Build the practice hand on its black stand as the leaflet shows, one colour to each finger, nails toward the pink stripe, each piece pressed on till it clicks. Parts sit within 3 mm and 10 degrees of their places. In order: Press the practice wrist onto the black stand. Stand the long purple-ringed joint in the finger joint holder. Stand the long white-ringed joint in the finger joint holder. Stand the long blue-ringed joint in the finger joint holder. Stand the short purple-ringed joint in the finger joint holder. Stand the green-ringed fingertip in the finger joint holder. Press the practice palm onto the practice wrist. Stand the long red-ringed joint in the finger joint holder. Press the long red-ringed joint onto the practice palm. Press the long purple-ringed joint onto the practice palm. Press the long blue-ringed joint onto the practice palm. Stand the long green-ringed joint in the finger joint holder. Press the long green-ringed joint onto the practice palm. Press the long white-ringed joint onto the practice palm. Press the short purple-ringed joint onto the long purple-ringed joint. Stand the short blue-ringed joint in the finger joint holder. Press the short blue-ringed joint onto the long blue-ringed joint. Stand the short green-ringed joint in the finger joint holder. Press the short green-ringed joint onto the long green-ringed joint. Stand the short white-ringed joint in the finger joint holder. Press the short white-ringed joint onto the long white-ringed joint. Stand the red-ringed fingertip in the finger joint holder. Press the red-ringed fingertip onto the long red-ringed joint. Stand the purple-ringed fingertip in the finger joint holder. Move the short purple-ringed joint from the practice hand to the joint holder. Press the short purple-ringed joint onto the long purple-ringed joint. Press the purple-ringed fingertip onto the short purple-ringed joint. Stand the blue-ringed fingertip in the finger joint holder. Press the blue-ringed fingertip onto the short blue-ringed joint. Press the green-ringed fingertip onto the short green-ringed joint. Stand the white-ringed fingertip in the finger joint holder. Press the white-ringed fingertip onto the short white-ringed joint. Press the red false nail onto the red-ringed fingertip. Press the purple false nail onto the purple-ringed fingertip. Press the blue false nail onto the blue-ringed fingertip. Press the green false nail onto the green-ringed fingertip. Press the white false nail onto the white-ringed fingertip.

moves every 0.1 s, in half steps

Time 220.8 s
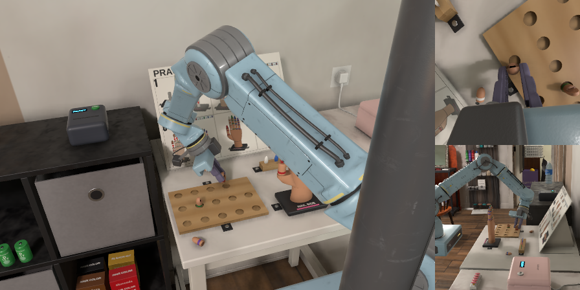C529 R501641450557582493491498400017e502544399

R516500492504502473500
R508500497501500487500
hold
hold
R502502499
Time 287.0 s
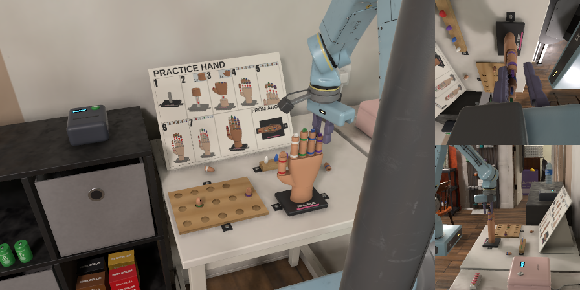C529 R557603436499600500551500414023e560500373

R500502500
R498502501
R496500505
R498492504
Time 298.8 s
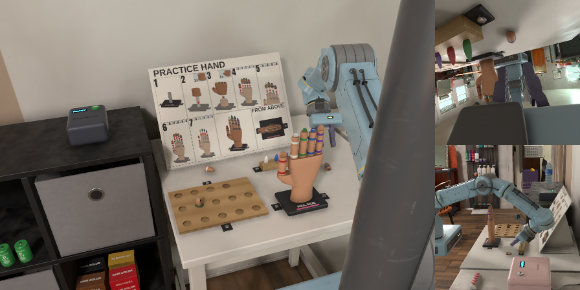C529 R573635474504565424600499504023e570562439

R502558503
R501532502
R500512500
hold
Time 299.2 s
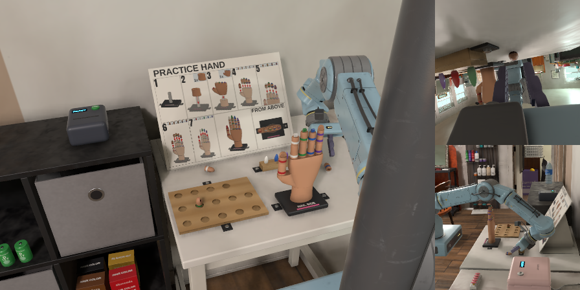C529 R573642474504564423600500505023e570569442

hold
hold
R502504496
R505508490
R503516479
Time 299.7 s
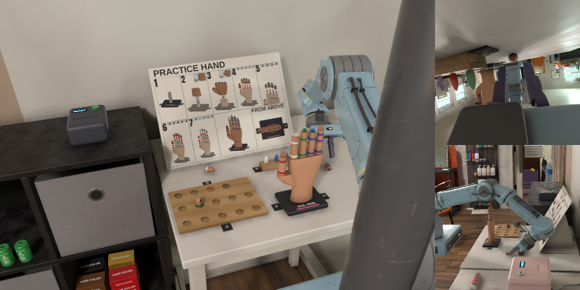C529 R573643473504564423600500505023e570568442

R503524472
R502520477
R500512486500500500487
R498504494
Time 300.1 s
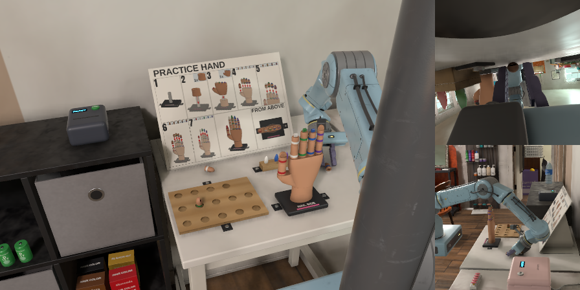C529 R574646468504564423600500505019e571566441

hold
hold
hold
hold
R500500500500500500490
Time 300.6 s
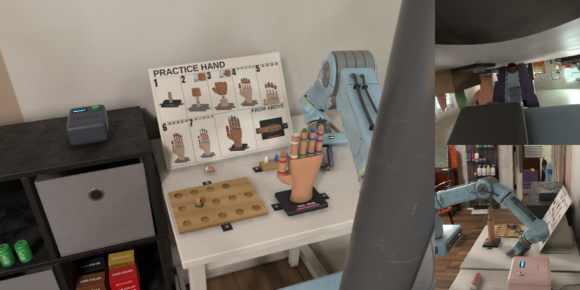C529 R574647468504564423600500505015e571566441

hold
hold
R500490500502500499500
R496478498502502496500
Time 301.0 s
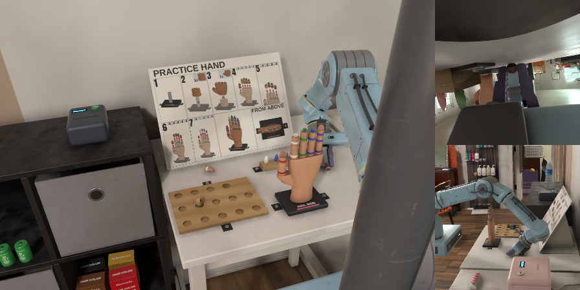C529 R574646468504564424600500505015e571565441

R480460494507508486500
R463454491513512472500
R442466485522520460500e421438470
R429486482528526451500e399444463
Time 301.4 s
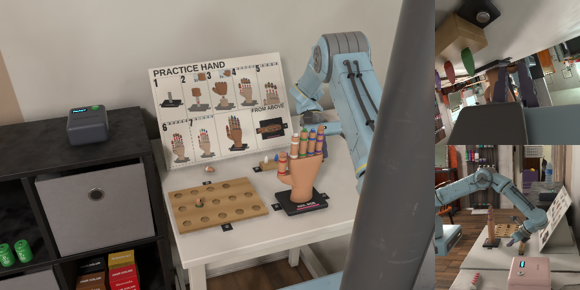C529 R566638466510571430598480494015e561554436

R420496480532530446500e396452458
R419498479536534445500
R414500477541538445500
R411500477543540446500
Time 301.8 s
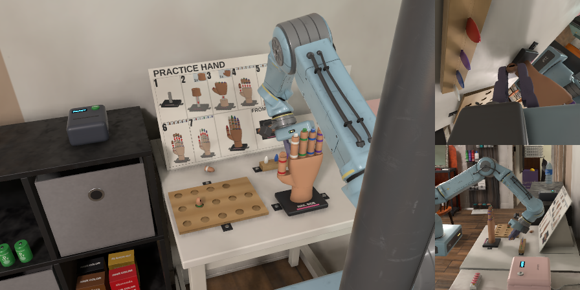C529 R548637461526580446577449461015e538544425

R408498476547542448500
R405498476553544449500
R405500476555544452500
R405502476557544456500
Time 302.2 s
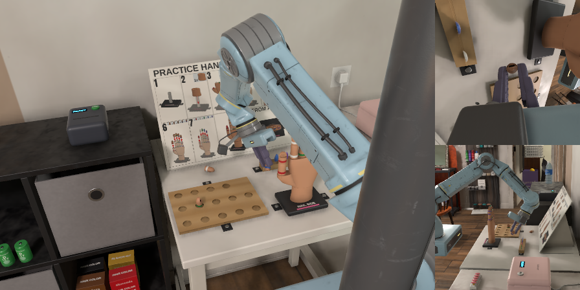C529 R530637456542584465543448426015e513543410

R405500476559544459500
R407500475563542464500
R419504479557536470500
R436512482545528478500
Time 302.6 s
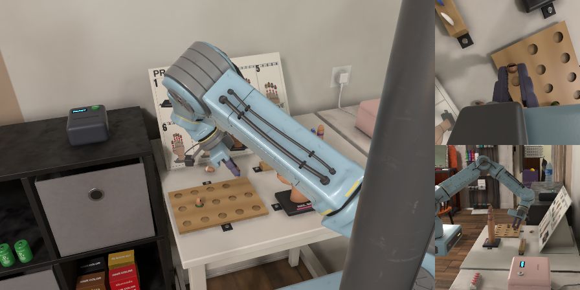C529 R508638450560579488500486401015e492550391

R460518490529518486500
R482516495515508493500
R494512499
hold
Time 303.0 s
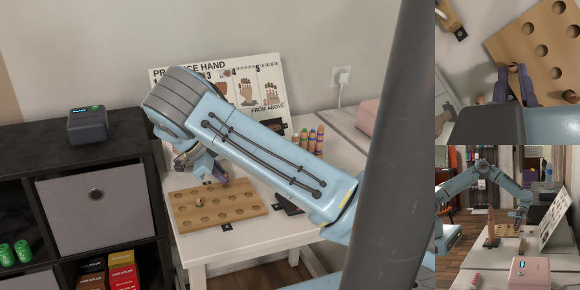C529 R503641449564576494491500400014e486557386

R500502500
hold
hold
R502502499501500502500
R502504499
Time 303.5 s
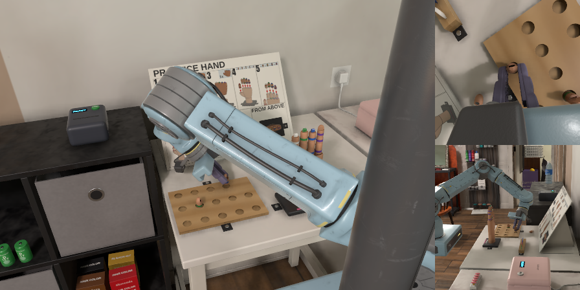C529 R503641449564577495491500400014e486556386

R502510499
R500516500
R500516500
R500510500
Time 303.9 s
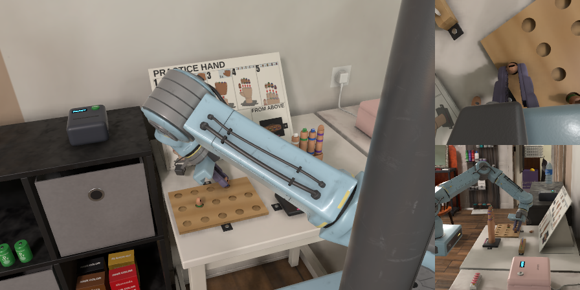C529 R503644449564577495491500400014e485558386

hold
R500502500
hold
hold
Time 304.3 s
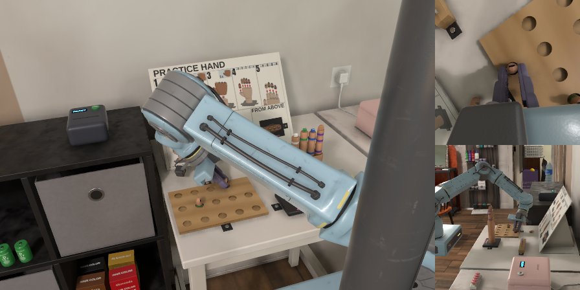C529 R503645449564577495491500400014e485558386

R500500500500500500510
hold
hold
hold
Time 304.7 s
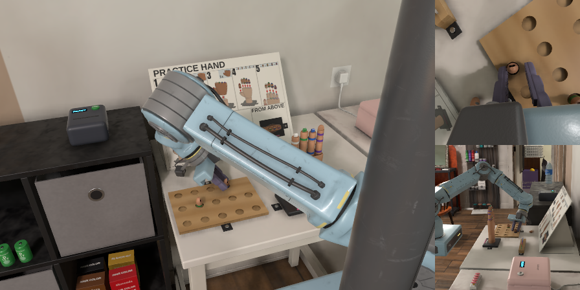C529 R503645449564577495491500400025e485559386

hold
R501500502
R501498504
R499488506
R497474502497496502500
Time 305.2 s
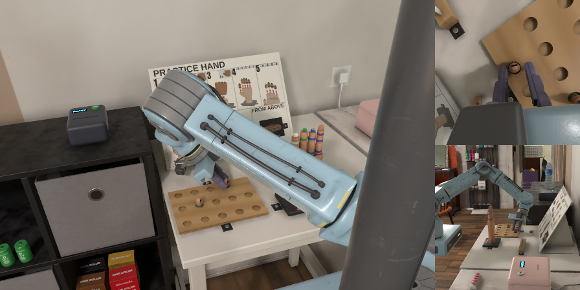C529 R503643450564577495492500400025e486558387

R493458500489484509500
R492452498481472515500
R495468496472458523500
R498488497466444529500
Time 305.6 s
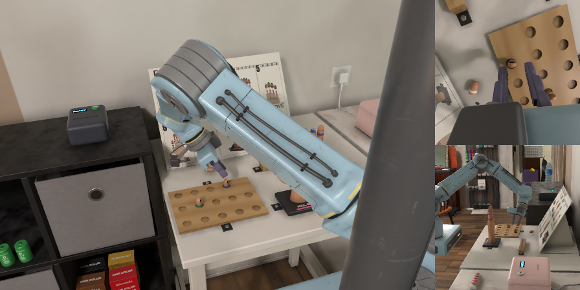C529 R501635449553584496518484403025e492547387

R498498497466436532500
R497498495467432531500
R497500495470430531500
R498500494476428532500
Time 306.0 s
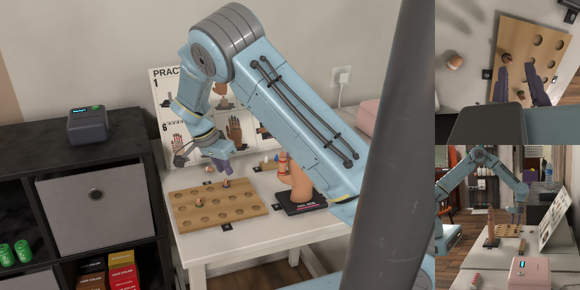C529 R501635448533594497568474432025e505534392

R499500496480426532500
R497498495485426531500
R497500495488426529500
R499500496494428528500
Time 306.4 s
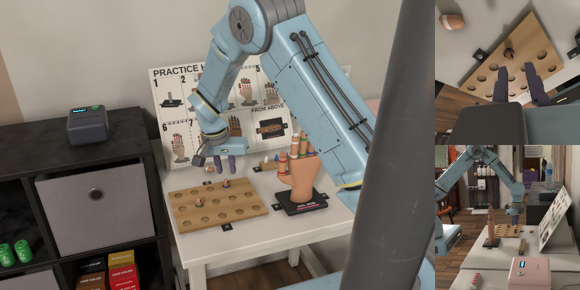C529 R500635447511599500598489482025e520526397

R499508496496440524500
R499514496499456517500
R499518498499474510500
R500514500501490504500
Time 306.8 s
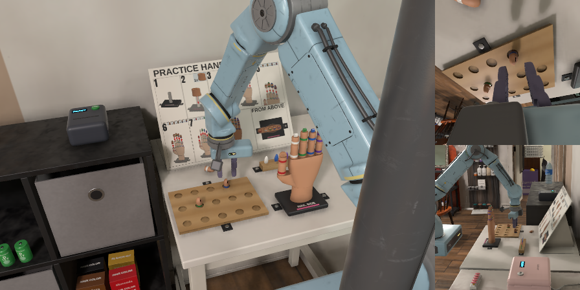C529 R500638446500600500599500511025e529524402

R500510500
R499504498500500500500
R500500500
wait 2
R502504499500496500500
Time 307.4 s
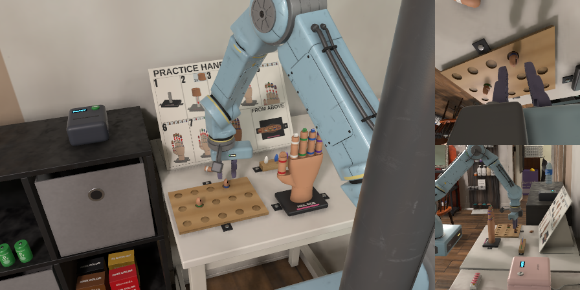C529 R500639446500600501599500511025e529524403

R504508499497490499500
R504520499497490499500
R503530501500494500500
R500528500
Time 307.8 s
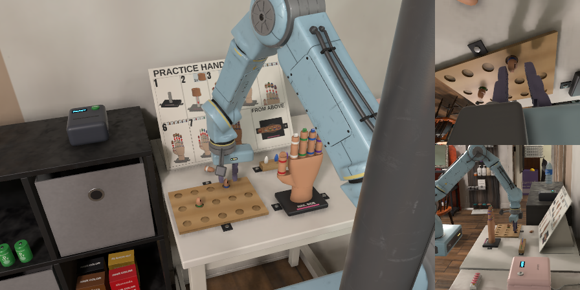C529 R501643446500600500598500517025e529527405

R500520500500498500484
hold
R500502500
hold
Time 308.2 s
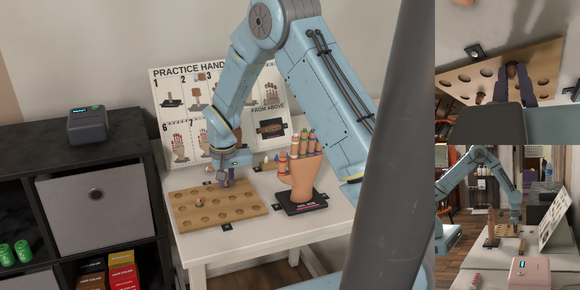C529 R501645446500600500598500518014e528528407

hold
hold
hold
R500496500
R500486500
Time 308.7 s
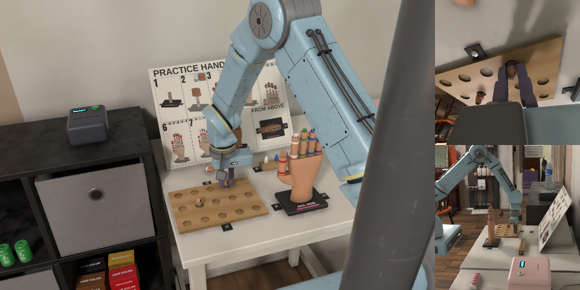C529 R501645446500600500598500518014e528528406

R500462500
R500440500
R500420500
R502408499500502500500
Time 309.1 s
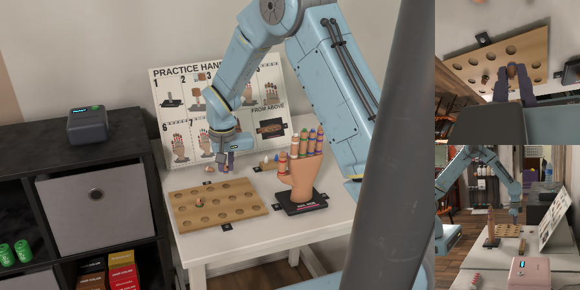C529 R501630446500600500598500518014e532521401

R511404498500508500500
R526404495500516500500
R550402489499534498500
R573404481497550499500
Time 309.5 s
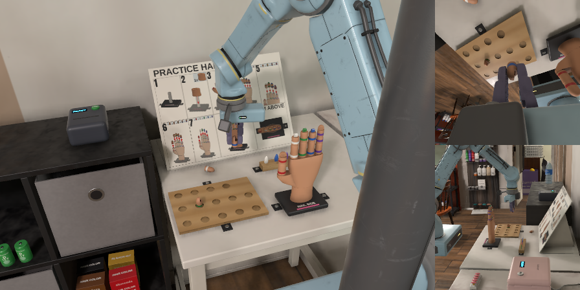C529 R509609444500600500600500499014e540511389

R591402479498562501500
R600408478500568500500
R603422476500570500500
R602442474499570498500
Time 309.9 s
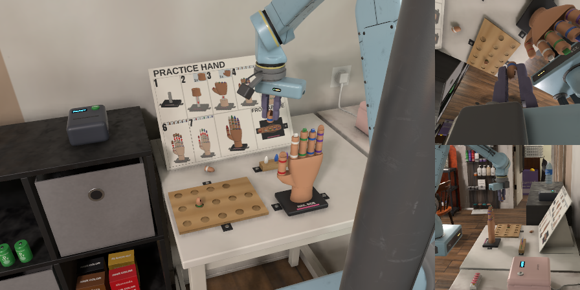C529 R530590439500600500587501450014e553501373

R602466477499570498500
R597486477498566501500
R578508480498554501500
R555520486499538498500
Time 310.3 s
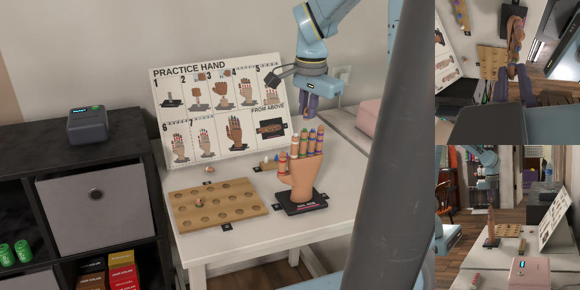C529 R549588435499600500557500418014e561498365

R529522493499520498500
R513516498500508500500
hold
R500502500
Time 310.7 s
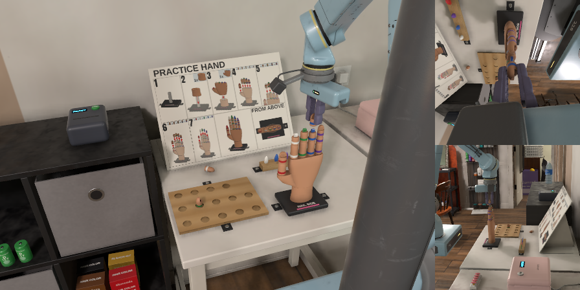C529 R552591434500600499552500414014e562498365

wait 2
R500504500502502499500
R503508501502504499500
R503510501
R500510500
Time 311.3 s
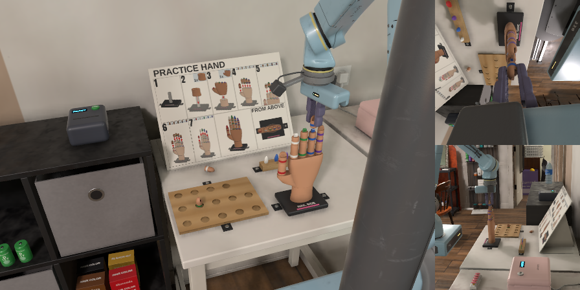C529 R552592434500600500550500414014e561498366

R500512500
R500514500
R500518500
R500520500
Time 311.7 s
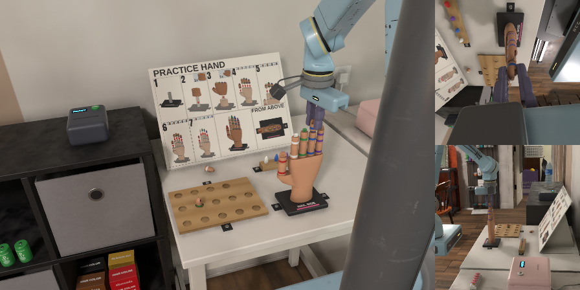C529 R552594434500600500550500413014e561498367

R500518500
R500512500
R500508500
R500504500
R500500500
R500498500502500499500
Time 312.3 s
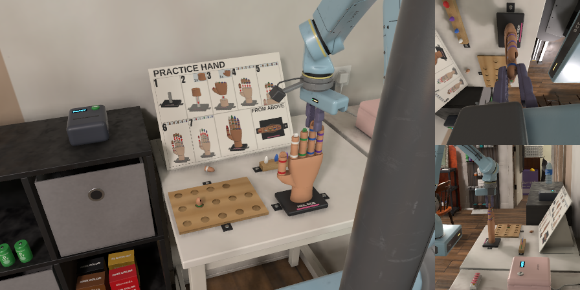C529 R552595434500600500550500413014e561498367

R500496500
hold
hold
R500498500
R500500500500500500510
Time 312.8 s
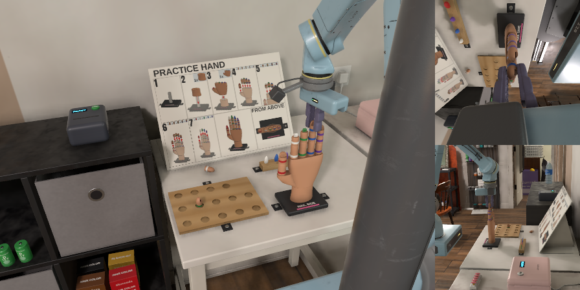C529 R552595434501600501550500413014e561498367

hold
hold
hold
hold
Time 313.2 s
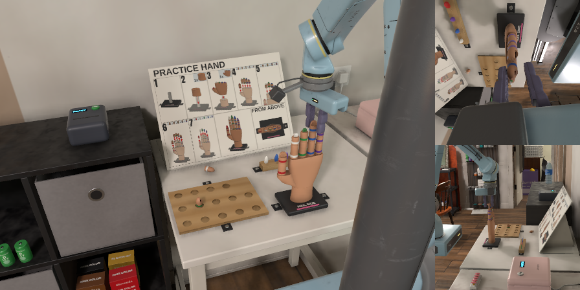C529 R552595434501600501550500413024e561498367

R499502503
R496500505
R498488504
R498474501
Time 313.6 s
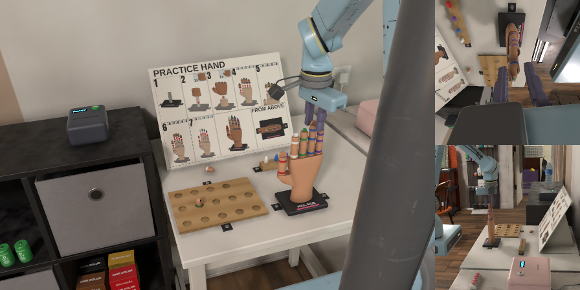C529 R552594435501600501550500413024e561498367

R492458498500496500500
R479450497500488500500
R453464494500472500500
R427486490499458498500
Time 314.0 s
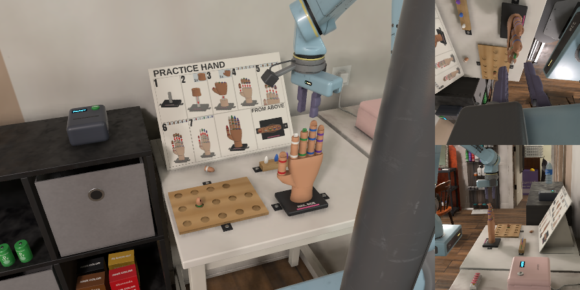C529 R544585434501600501563500422024e562497363

R404506488499446498500
R396520487498438501500
R391546487498436501500
R391570487500436500500
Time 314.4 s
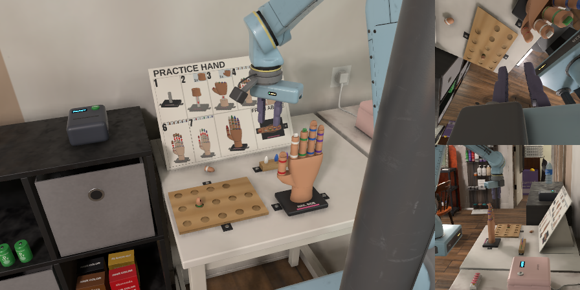C529 R521592431501600500591499458024e555499367

R389590487500434500500
R391598487500436500503
R391602487500438500503
R394602488500438500503
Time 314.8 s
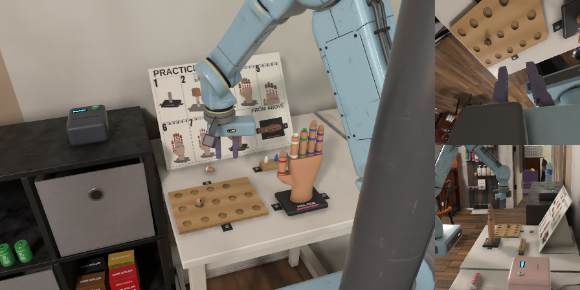C529 R498614428501600500600499505027e539507380

R410600490501446502500
R425600491501456502500
R453588494501472502500
R477574498500486500500
